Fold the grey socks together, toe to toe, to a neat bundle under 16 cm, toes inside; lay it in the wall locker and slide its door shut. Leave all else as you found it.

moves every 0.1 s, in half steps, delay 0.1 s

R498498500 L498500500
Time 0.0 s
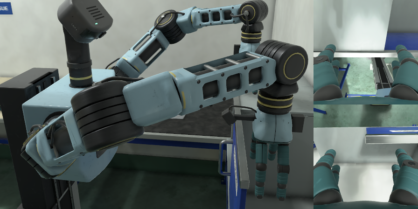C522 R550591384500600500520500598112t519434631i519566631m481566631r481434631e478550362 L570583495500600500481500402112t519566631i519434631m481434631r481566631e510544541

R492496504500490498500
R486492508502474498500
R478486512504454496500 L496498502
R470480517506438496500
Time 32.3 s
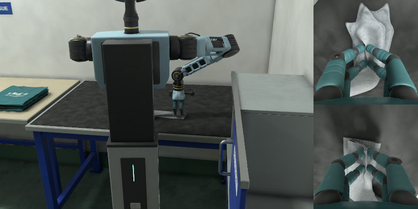C522 R527681667500600500483500401004t519489632i519510631m481509631r481490631e586584642 L465681660500600500432500573001t519508631i519491631m481495630r481512630e400586672

R503482474i500524499m500525499r500476499e518502476 L503484474t500516500i500482500m500481500r500515501
R503478474t500490499i500511499m500511499r500489499e519504472 L503478474t500507500r500507500
R504464482t500497500i500503500 L502458482500502500500i500497500r500502500
R506448494500498500500i500501500r500499500 L498442494500508500500
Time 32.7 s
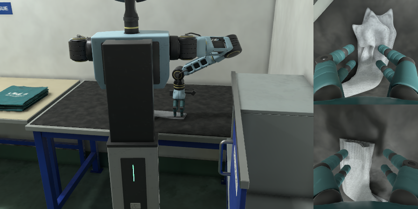C522 R528679664500600500483500401068t519458631i519542631m481542631r481458631e588584638 L465679657500600500432500573045t519531631i519469631m481470631r481531631e401586672

R520436506500496500500 L488446502500530500500e486456500
R538430513 L480464502500558500500e488454500
R558430515500494500500 L474480501500580500500e488460500
R574432516500492500500 L470490499500590500500
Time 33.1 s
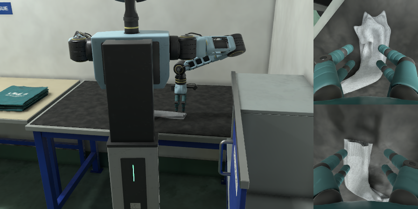C522 R530670664500600500484500401070t519457631i519543631m481543631r481457631e592581633 L464671657501600500442500581047t519531631i519468631m481469631r481531631e399580673

R582434518500492500500 L470494499500596500500
R586434518500492500500 L470496499500596502500
R588434518500492500500 L470496499500598502500
R588436518500492498500 L470496501500598500500e492466496
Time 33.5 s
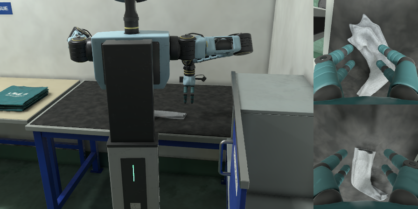C522 R543659667499600501488501401070t519457631i519543631m481543631r481457631e597578619 L460670657501600500488500599047t519531631i519468631m481469631r481531631e396575672

R586438518500492498500 L472504499500598500500
R580440518500492498500 L476514500502594500500
R572446515 L484528498502586500500e500514500
R562452513500494498500 L492536498502578500500e502528502
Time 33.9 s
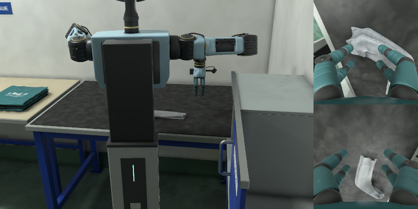C522 R557649670499600501493501400070t519457631i519543631m481543631r481457631e599577608 L456670657501600500540500591047t519531631i519468631m481469631r481531631e395570672

R550462511 L496538498500564500500e496544500
R540468509500496500500 L498532498500550500500e492544498
L498522498500532500500
R512488500
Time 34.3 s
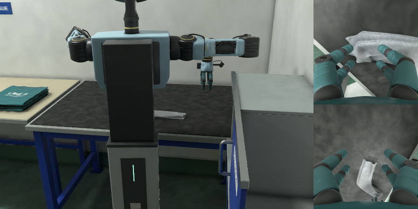C522 R566643672499600501496501400070t519457631i519543631m481543631r481457631e600578604 L455676657500600500572500570047t519531631i519468631m481469631r481531631e395576672

hold
hold
hold
hold
L502512498
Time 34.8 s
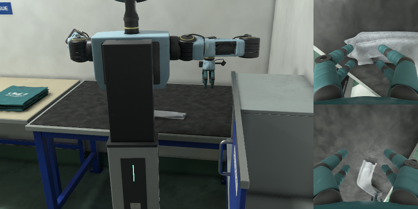C522 R568642673499600501496501400070t519457631i519543631m481543631r481457631e600578603 L455677657500600500577500564047t519531631i519468631m481469631r481531631e394578672

L506524498502498500500
L508534498
L508536498e510538500
L506532498e502542496
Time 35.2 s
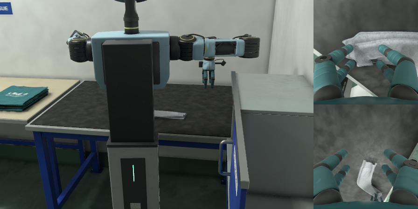C522 R568642673499600501496501400070t519457631i519543631m481543631r481457631e600578603 L456680657500600500576500565047t519531631i519468631m481469631r481531631e396580672

L502526498e494538494
Le494528494
L498508498
hold
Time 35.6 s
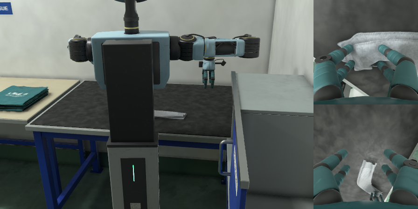C522 R568642673499600501496501400070t519457631i519543631m481543631r481457631e600578603 L457685657500600500576500565047t519531631i519468631m481469631r481531631e396586671

hold
hold
L500500500t500495500i500505500m500505500r500495500
L502502502
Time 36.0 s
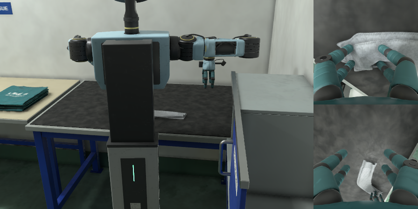C522 R568642673499600501496501400070t519457631i519543631m481543631r481457631e600578603 L457685657500600501576499565046t519531631i519468631m481469631r481531631e395587671

L504502504t500494500i500505500r500495500
L506502504t500494500i500505500m500505500r500495500
L506502506t500494500i500505500m500505500r500495500
L506502506t500494500i500505500r500495500
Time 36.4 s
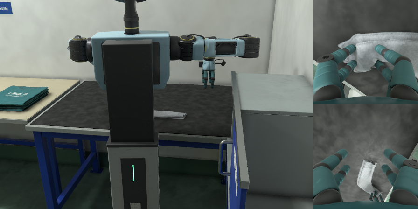C522 R568642673499600501496501400070t519457631i519543631m481543631r481457631e600578603 L458685657500600501576499565034t519524631i519474631m481474631r481525631e396587671

L506502506t500494500i500505500m500505500r500495500
L506502506t500494500i500505500m500505500r500495500
L506502506t500494500i500505500r500495500
L506502506t500494500i500505500m500505500r500496500
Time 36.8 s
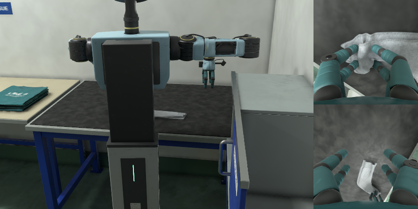C522 R568642673499600501496501400070t519457631i519543631m481543631r481457631e600578603 L459685659500600501576499565022t519517631i519480631m481479631r481519631e397587671

L506502504t500494500i500505500m500505500r500496500
L504502504t500494500i500505500r500496500
L504502504t500494500i500505500m500505500r500496501
L504502504t500494500i500506500m500505500r500496501
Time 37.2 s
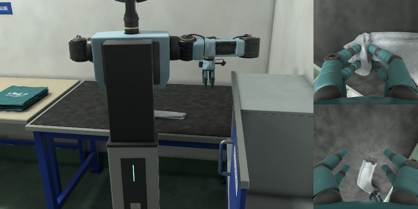C522 R568642673499600501496501400070t519457631i519543631m481543631r481457631e600578603 L460685660500600501576499565010t519511631i519485631m481483631r481514631e398587672

Lt500494500i500506500m500505500r500496501
Lt500494499i500506499m500505500r500495500
Lt500497499i500507499m500506500r500495500
Lt500499499i500506499r500494500
Li500503499m500507499r500494500
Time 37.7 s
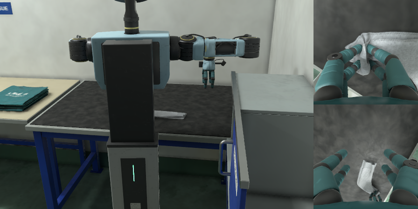C522 R568642673499600501496501400070t519457631i519543631m481543631r481457631e600578603 L461685660500600501576499565003t519507632i519488633m481487632r481509632e399587672

R498498500 Lt500498499i500504498m500504498r500497499
Lt500492497i500511495m500511495r500490495
Lt500488494i500519491m500518491r500483491
L498492500t500485492i500523488m500523488r500479488
L500478506i500523489m500522489
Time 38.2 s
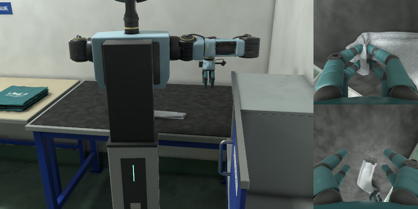C522 R568642673499600501496501400070t519457631i519543631m481543631r481457631e600578603 L461685660500600500576499565002t519506631i519488632m481488632r481508631e398587672

L504458514r500480489
L516440524498506502500
L531426531498512502500
L545422539498520500500
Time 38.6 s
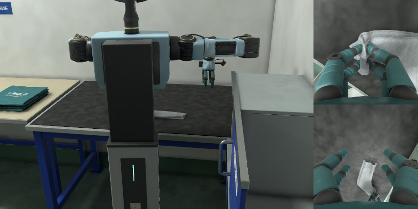C522 R568641673499600501496501400070t519457631i519543631m481543631r481457631e600578603 L463678663500600500577500564001t519506631i519489632m481488632r481507631e398584672

L555424545500528500500
L565434551500542500500
L571444553500552500500
L577454554500560500500t499486493
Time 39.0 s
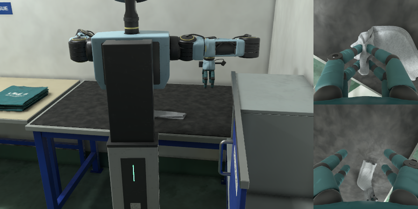C522 R568641673499600501496501400070t519457631i519543631m481543631r481457631e600578603 L471667670499600500586501550001t519506631i519489632m481488632r481507631e402578673

L579464548500566498500
L579480536500568498500
L574498522500568498500
L570518511502568498500
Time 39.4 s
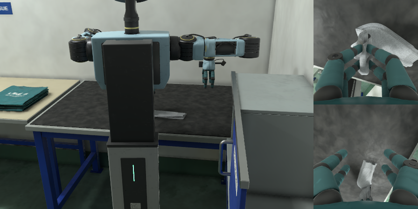C522 R568642673499600501496501400070t519457631i519543631m481543631r481457631e600578603 L484662678499600499598501517001t519506631i519489632m481488632r481507631e413577674

L566532501502566498500
L568546493502562498500
L568556489502550498500
L566566485502532496500
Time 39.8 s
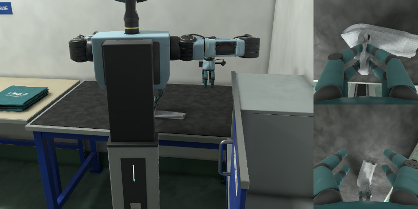C522 R568641673499600501496501400070t519457631i519543631m481543631r481457631e600578603 L495667678499600499598501482001t519506631i519489632m481488632r481507631e424581673

L560566483502518496500
L548560483
L534548485
L520530490
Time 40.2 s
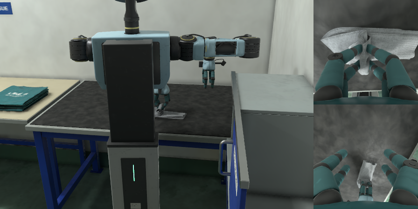C522 R568642673499600501496501400070t519457631i519543631m481543631r481457631e600578603 L505678676500600499596500472001t519506631i519489632m481488632r481507631e436591669

hold
hold
hold
hold
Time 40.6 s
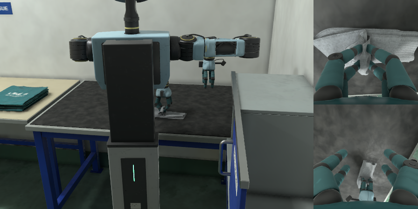C522 R568641673499600501496501400070t519457631i519543631m481543631r481457631e600578603 L507680675500600500596500472001t519506631i519489632m481488632r481507631e437592668

Rt500503500i500497500m500497500r500503500 L502496498
Rt500512500i500488500m500489500r500511500 L506492496t499494496i500514493m500513493r500489494
Rm500489500 L514486494t499515501i500492499m500492499r500512500
Rt500512500i500488500m500489500r500511500 L518480492t499529501i500472500m500473500r500532501
Rt500505500i500495500r500511500 L520478492t500534500i500467500m500469500r500536500
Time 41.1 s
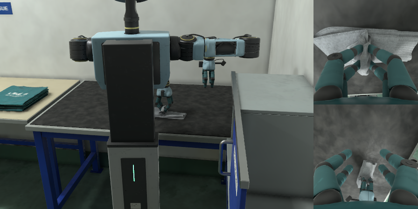C522 R568642673499600501496501400050t519467631i519533631m481534631r481465632e600578603 L508679675500600500596500472009t519512631i519487631m481485631r481511631e438592668

Rt500505500i500495500m500495500r500505500 L520472492t500525499m500474500
Rt500501500i500498500m500498500 L508454494500500498500i500487499m500487499r500514499
R494500498500496498500t500506499i500491498m500492498r500507498 L492434498500496496500r500505499
R476504498500486498500t500502500i500497500m500497500r500503500 L458428503500478496500t500501500m500499500r500501500
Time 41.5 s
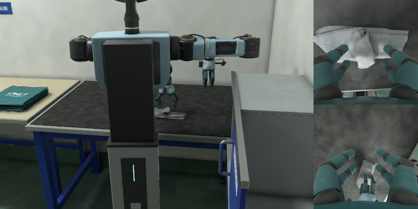C522 R568642673499600501496501400040t519472631i519528631m481529631r481472632e600578603 L511674674501600500596499472068t519542631i519458631m481457631r481542631e440590667

R450508501500472498500t500505499i500492498m500492498r500508498 L426436508500454498500
R422514504500454500500t500499500i500501500m500500501r500499500 L398446510500434500500e403446530
R402518506500442500500t500499500m500501500 L380454512498424500500e391446526
R382524506498428500500i500503501e484488590 L372456513498418500500e384450516
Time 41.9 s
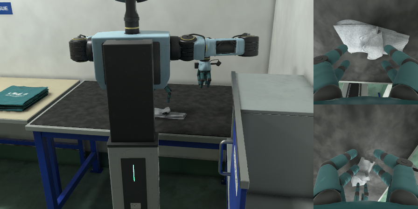C522 R560643673500600501513501401031t519476631i519523630m481523631r481477630e600577607 L500664676503600501600497495069t519543631i519457631m481457631r481543631e429582672

R370528509500420500500e474490609 L368458513496414502500
R360528509500416500500e462486621 L368458513496414502500
R356530509500414502500e449490627 L366460513496414502500
R354530509500412502500 L366460513496414502500
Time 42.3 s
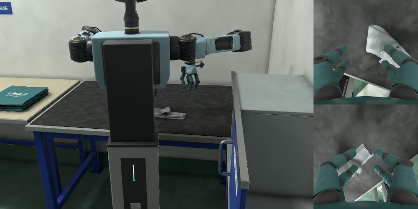C522 R537648676501600500557499418035t519474631i519526631m481525631r481475631e594575628 L478656679503600501589497545069t519543631i519457631m481457631r481543631e405573674

R354530509500410502500 L366460513498412502500
R354532507500410502500 L368460513498412502500
R354530509500410502500 L368460513496414502500
R354530509500412502500e388514606 L372460513496416502500
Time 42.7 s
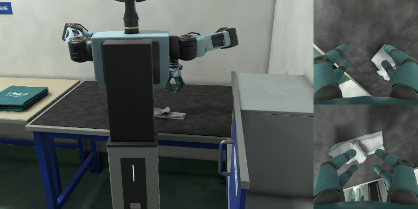C522 R518653677501600499586499449035t519474631i519526631m481526631r481475631e585575644 L460651681502600502564497577069t519543631i519457631m481457631r481543631e390569670

R354532509500412502500e378514597 L376462511496420504500
R362540509502416502500 L388466508498426504500
R378550507502422502500 L402470508498436502500
R412570504502444502500 L422476506498448502500
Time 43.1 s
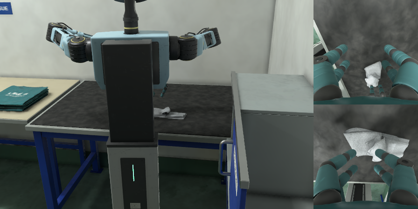C522 R496659679502600499600498494035t519474631i519526631m481526631r481475631e567577660 L441645683501600501526499597069t519543631i519457631m481457631r481543631e373566660

R448586503 L440482503498460502500
R478588500 L462488503498474502500e480496478
R494576500 Le492494490
R502550500
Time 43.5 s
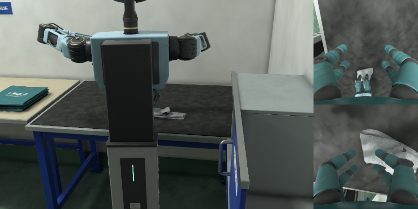C522 R486673680501600499599499513035t519474631i519526631m481526631r481475631e554586665 L431642684501600500505500600069t519543631i519457631m481457631r481543631e364566653

hold
hold
hold
hold
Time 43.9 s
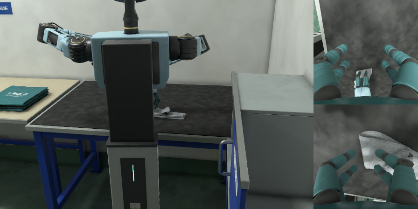C522 R487676680501600500599499513035t519474631i519526631m481526631r481475631e553588665 L431642684500600500504500600069t519543631i519457631m481457631r481543631e364565653

hold
R500500498
hold
L504498498
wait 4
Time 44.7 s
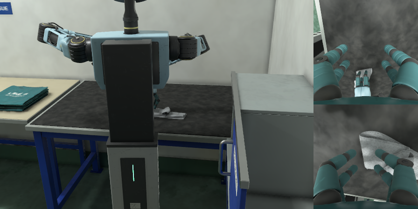C522 R486676680501600500599499513035t519474631i519526631m481526631r481475631e553588665 L431642684500600500504500600069t519543631i519457631m481457631r481543631e365565653

R506512502
R510524506500502502500
R514534508
R512538508
R510534504
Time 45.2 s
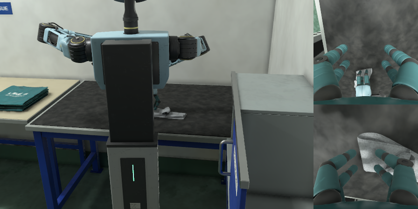C522 R487679681500600500599500513035t519474631i519526631m481526631r481475631e554589665 L431642684500600500504500600069t519543631i519457631m481457631r481543631e365565653

R506526502
R502516500
hold
hold
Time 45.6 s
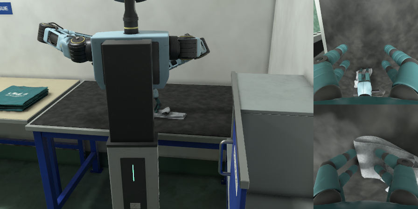C522 R489684682500600500599500512035t519474631i519526631m481525631r481475631e553592664 L431642684500600500504500600069t519543631i519457631m481457631r481543631e365565653

hold
Rt500503500i500496500m500497500r500503500
R504500498t500505500i500495500m500496500r500504500
R506500498
R506500498t500505500i500495500m500496500r500504500
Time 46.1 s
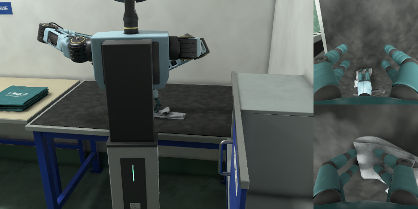C522 R489684682500600500599500512031t519477631i519523631m481524631r481476631e553592664 L431642684500600500504500600069t519543631i519457631m481457631r481543631e365565653

R508502498t500505500i500495500m500496500r500504500
R508502498t500505500i500495500r500504500
R508500500t500505500i500495500m500496500r500504500
R508500500t500505500i500495500r500504500
